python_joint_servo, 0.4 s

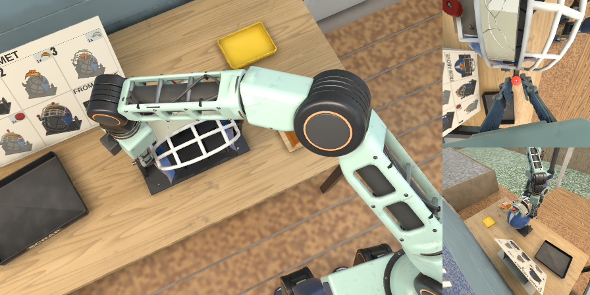R joints -26 55 38 69 -33 67 -55, 459 449 1002, 0 0 -100, -87 -49 0, 24. Torso joints 434. Base. Camera 115 367 1976, 30 -9 -95, -29 -96 0
arm.servo_j([-0.454, 0.959, 0.663, 1.199, -0.577, 1.164, -0.952])
arm.gripper.move(0.024)
torso.move(0.434)
base.move(0.000, 0.000, 0.000)

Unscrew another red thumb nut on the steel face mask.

arm.servo_j([-0.412, 0.981, 0.745, 1.208, -0.649, 1.177, -1.391])
arm.gripper.move(0.039)
